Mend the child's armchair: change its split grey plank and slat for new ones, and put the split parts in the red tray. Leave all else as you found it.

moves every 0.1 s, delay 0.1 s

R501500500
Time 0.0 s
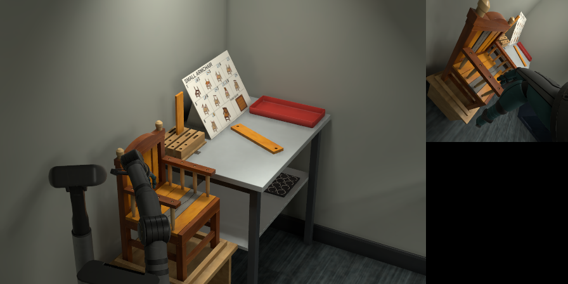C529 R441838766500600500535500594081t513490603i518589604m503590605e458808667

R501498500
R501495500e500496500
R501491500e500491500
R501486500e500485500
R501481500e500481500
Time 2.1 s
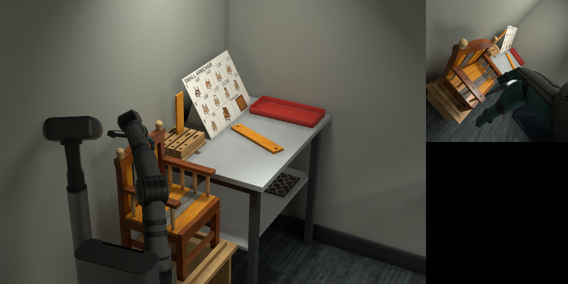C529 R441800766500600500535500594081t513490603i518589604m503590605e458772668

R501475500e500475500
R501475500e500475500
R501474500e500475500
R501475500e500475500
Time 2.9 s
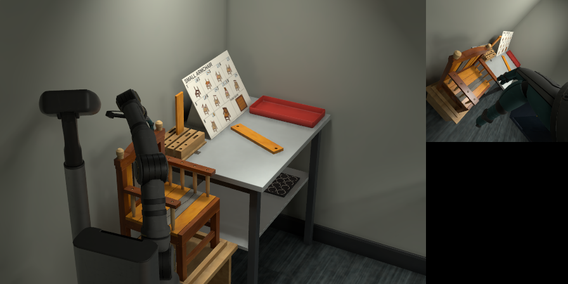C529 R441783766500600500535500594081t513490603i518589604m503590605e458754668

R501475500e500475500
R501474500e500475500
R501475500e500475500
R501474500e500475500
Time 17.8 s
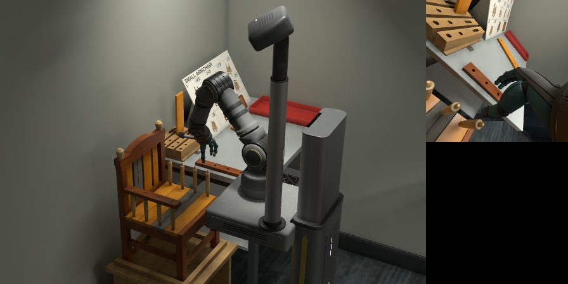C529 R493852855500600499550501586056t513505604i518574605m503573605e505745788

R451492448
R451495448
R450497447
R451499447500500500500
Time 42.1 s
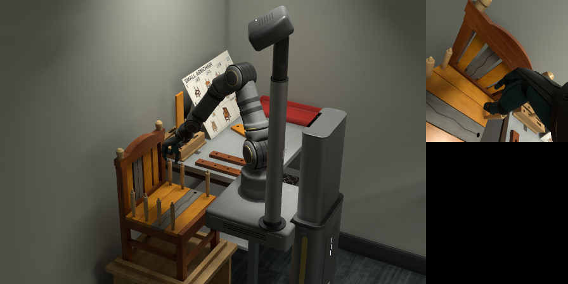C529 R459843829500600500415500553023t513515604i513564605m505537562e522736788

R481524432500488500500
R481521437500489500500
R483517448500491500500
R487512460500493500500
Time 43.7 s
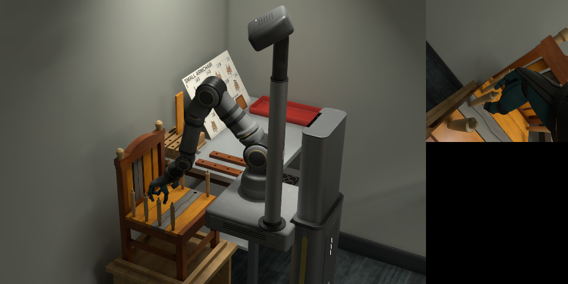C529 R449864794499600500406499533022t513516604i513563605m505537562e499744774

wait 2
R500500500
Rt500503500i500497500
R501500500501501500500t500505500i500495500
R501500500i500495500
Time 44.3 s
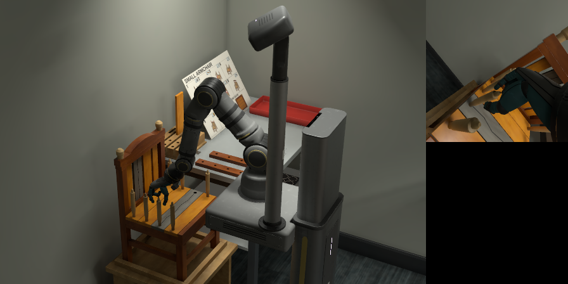C529 R450865794499600500406499533020t513517604i513562605m505537562e498745774

Rt500504500i500495500
Rt500504500i500495500
Rt500504500i500495500
Rt500504500i500495500
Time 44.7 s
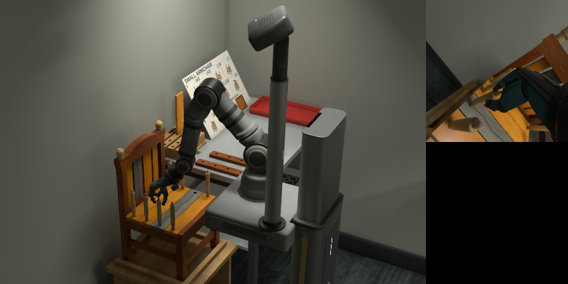C529 R450865794499600501406499534012t513522605i513556605m505537562e498745773

Rt499504500i500495500
Rt499504500i500495500
hold
Rt501504499i501495499
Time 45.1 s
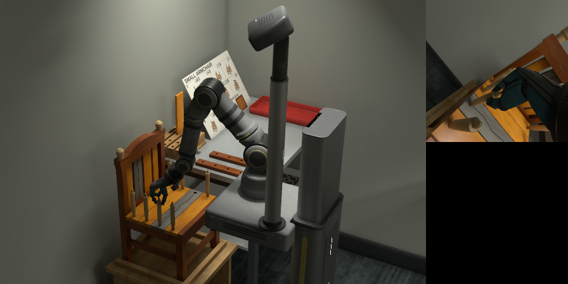C529 R450865794499600501406499534007t512525605i513552606m505537562e498745773

Rt501509497i501491496m500500497
Rt502512496i502488495
hold
Rt501513496i502488496m500500497
R499496501
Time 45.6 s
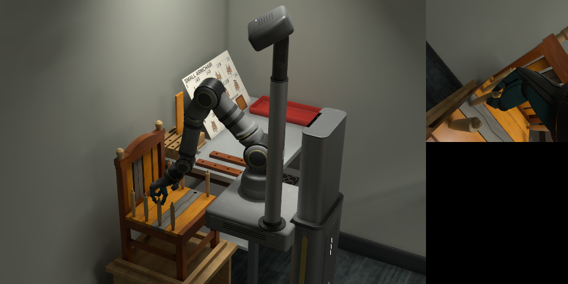C529 R450865794499600501406499534005t513526604i513550605m505537560e498745773

R498492501499500499500m500500497
R498486501
R499481501
R500477500m500500498
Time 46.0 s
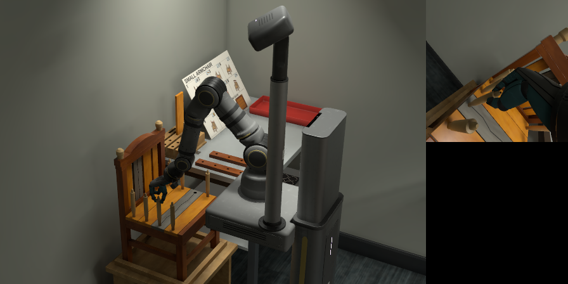C529 R449863794500600500406500534005t513526604i513550605m506537557e500743773

R501476500
R500476500
R500478501m500500498
R500484501
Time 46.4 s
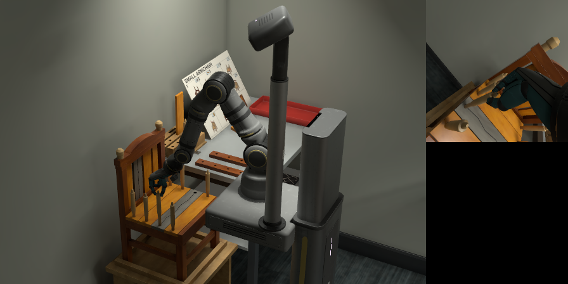C529 R449855794500600500406500534005t513526604i513550605m506537555e506738772

hold
hold
hold
R502494511500503500500
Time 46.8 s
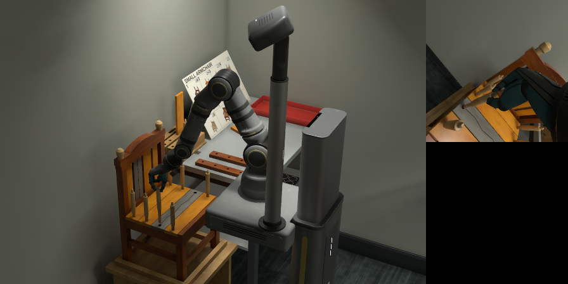C529 R449851794500600500406500534005t513526604i513550605m506537553e510736771

R505487523500507500500
R508478538500511500500
R510473546500514500500
R511470552500516500500
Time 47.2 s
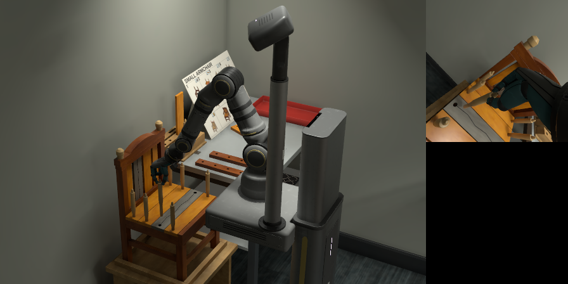C529 R451846802500600500409500542005t513526604i513550605m506537553e513734772

R512469555500516500500
R512469557500517500500
R512470558500517500500
R511471558500517500500
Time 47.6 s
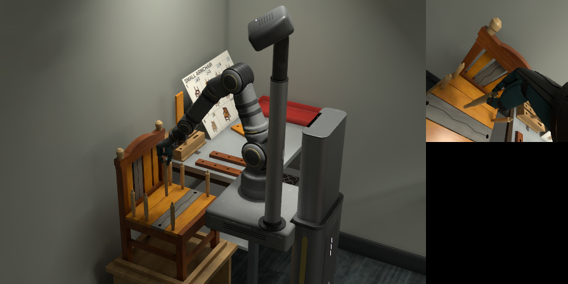C529 R455835821500600500420500560005t513526604i513550605m506537553e521732776

R511472559501516500500
R510473559501515500500
R510475559500514500500
R510477560500513500500
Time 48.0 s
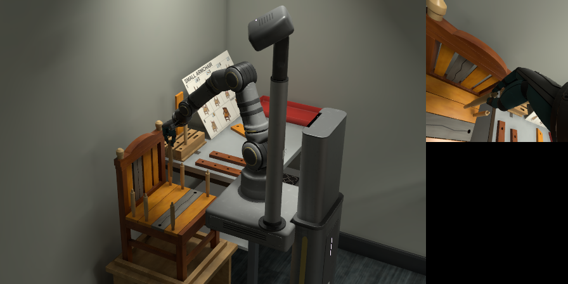C529 R459826842500600500433500574005t513526604i513550605m506537553e524732779

R510478561500512500500
R509480562501510500500t502513496m500501499
R509482562501508500500
R509486563501506500500e499520535
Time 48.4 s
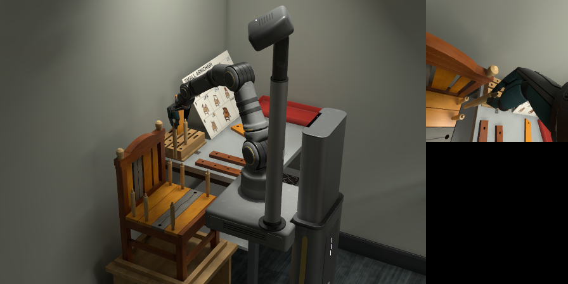C529 R462818864500600500444500583006t513526604i513550605m506538553e522735787

R508490563501504500500e499525538
R507496563501503500500
R505503558
R503513542501502501500
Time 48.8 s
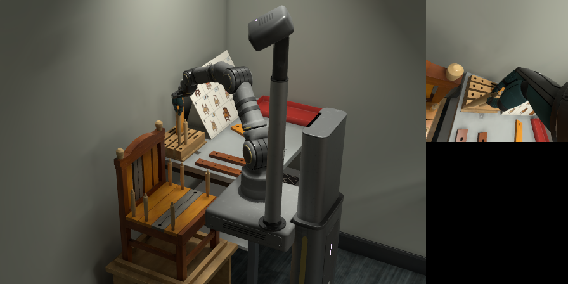C529 R465815886501600500449500586006t513526604i513550605m506538553e522744800

R502522525501502501500
R500523510
R500519503
R499511500
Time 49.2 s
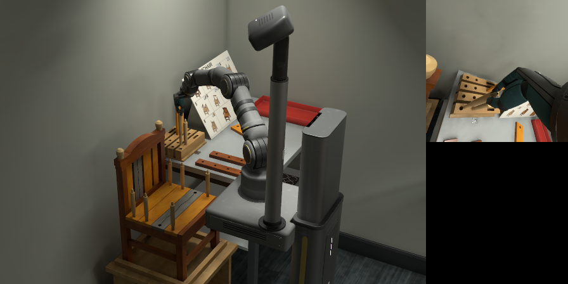C529 R465822895500600500450500587006t513526604i513550605m506538553e520753808

hold
hold
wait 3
R500503499
R500507498
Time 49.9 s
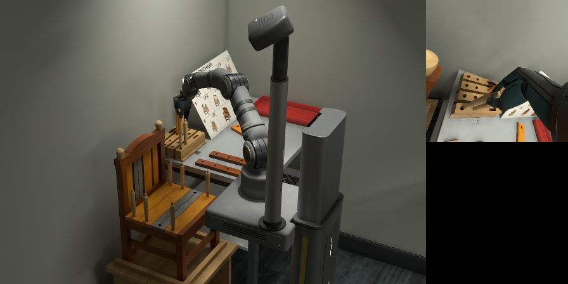C529 R465824895500600501450499587006t513526604i513550605m506538553e519754809

R500510498
R500509498
hold
R500506500
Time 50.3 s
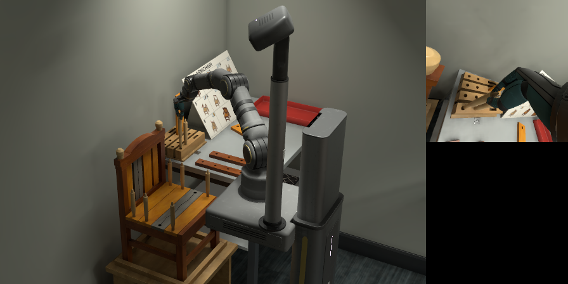C529 R465826894500600501450499587006t513526604i513550605m506538553e519754809

hold
hold
R500499500
R500495500
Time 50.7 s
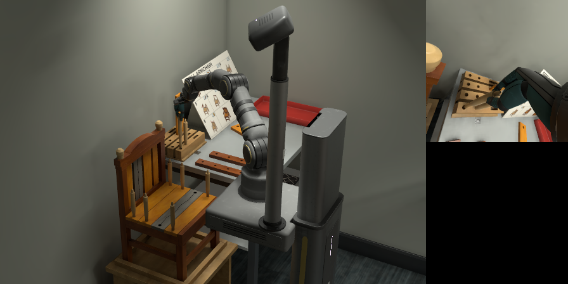C529 R465827894500600501450499587005t513527604i513550605m506538553e519754809

R500492501
R500490503
R500493502
hold
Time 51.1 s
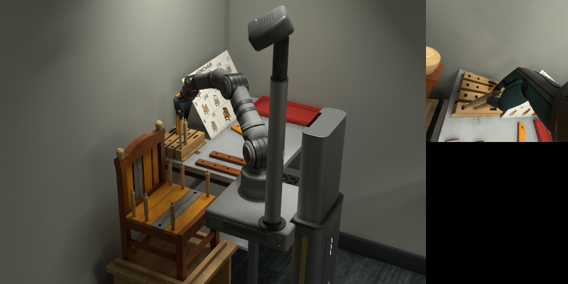C529 R465825895500600501450499587005t513527604i513550605m506538553e519754809

hold
R500499500
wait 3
R499504499
R499507497
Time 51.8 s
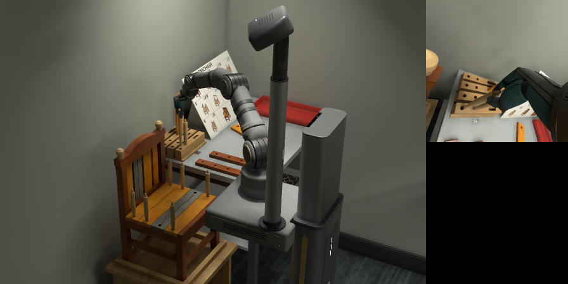C529 R465824895500600501450499587005t513527604i513550605m506538553e519754809

R499510497
R499508498
R499506499
hold
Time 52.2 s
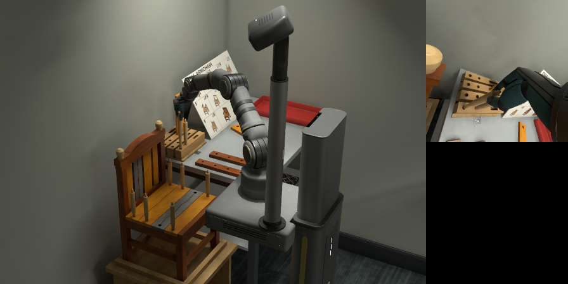C529 R465826894500600501450499587004t514527604i513550605m506538552e519754809

hold
hold
R501502499
R502506497
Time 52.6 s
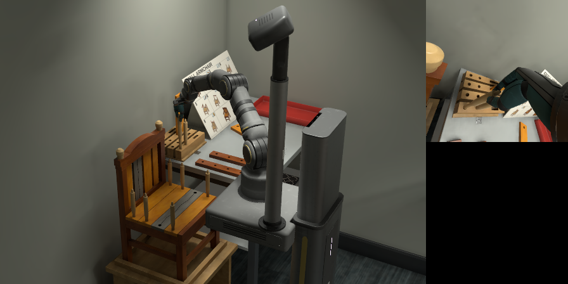C529 R465827894500600501450499587004t514527604i513550605m506538552e519754809

R502510497
R502513497
R501515499
R500516500
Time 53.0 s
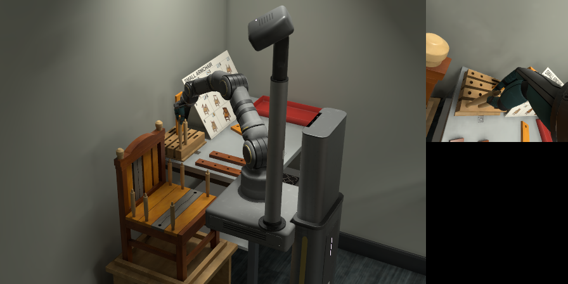C529 R466831893500600501450499587004t514528604i513550605m506538552e519754809

R500515500
R500513500
R500508500
hold
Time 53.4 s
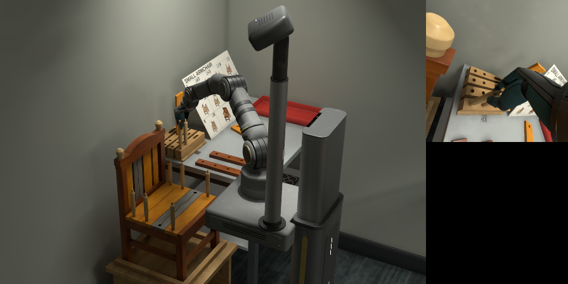C529 R466836893500600501450499587004t514528604i513549605m506538552e518756810

Rt501510497
hold
hold
Rt500505498i501494498
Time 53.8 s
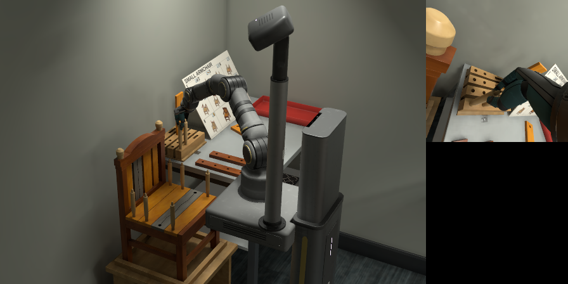C529 R466837893500600501450499587004t514528604i513549605m506538552e518757810

R500499500t500501500i500501500
R500498500t500499500
Rt500498500i500502500
R500498500t500498500i500502500
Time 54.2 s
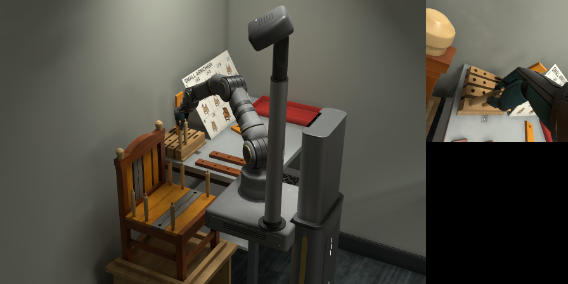C529 R466836893500600501450499587006t514526604i513551605m506538552e518757810

R500496500t500497500i500503500
R500488500t500491500i500509500m500499504
R500478499500501500500t500486500i500514500m500499503
R500469496t499482500i499518500m500500505
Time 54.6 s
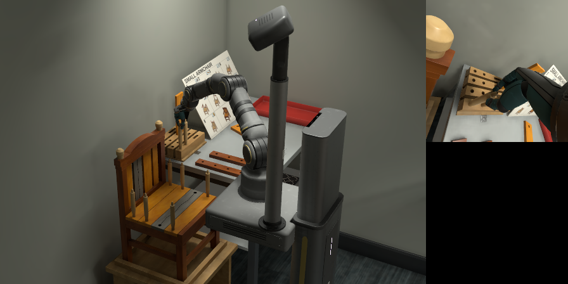C529 R466834893500600501450499587014t513521604i513557605m506537554e518756810

R500466488500503500500t499481500i499519500m500500505
R498472469500506500500t500480500i500519500m500500505
R497481449499511500500t500482499i500518498m500499504
R495490432499514499500m500499503
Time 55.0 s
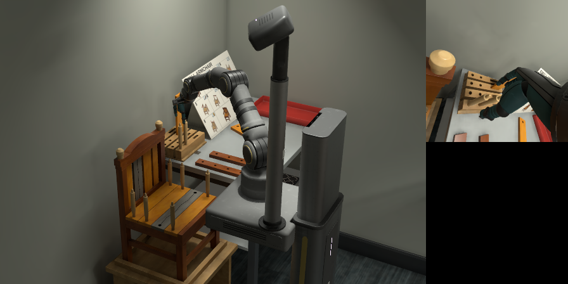C529 R465824887500600501455499589049t513498605i512581606m506537560e519749804

R494496426500516499500
R492502424500516499500
R490507425499515500500
R488512426499514500500
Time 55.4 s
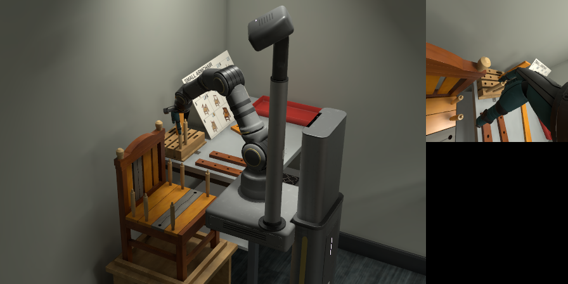C529 R463823861500600501472499596061t513489603i512589604m506536562e514738783

R487518427499513499500e493494459
R485524429500512499500e490499464
R484529431500511499500
R484534434500510499500
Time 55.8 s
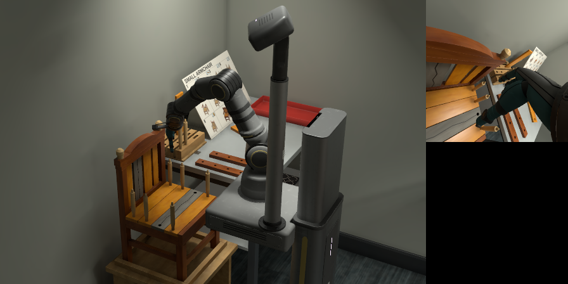C529 R459829835500600500487500599061t513489603i512589604m506536562e511735768

R484538437500510499500
R484543440500509500500
R484546443500509500500
R485550446499509500500
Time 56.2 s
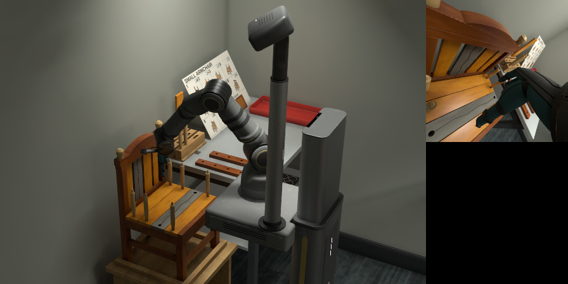C529 R453843812500600501499499600061t513489603i512589604m506536562e503739757

R485553449499510500500
R487557451499511500500
R489558454500511500500
R493558459500512500500
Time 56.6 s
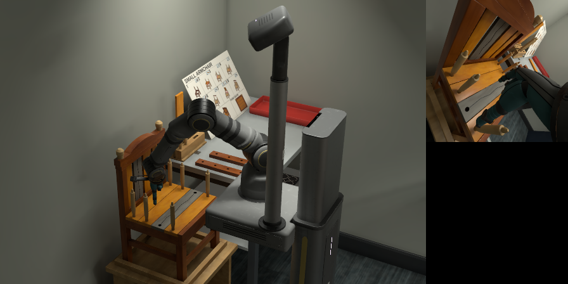C529 R448862794501600500512500599061t513489603i512589604m506536562e492752747

R495555465499511501500
R498548476499508501500
R499538487499505501500
R500523496
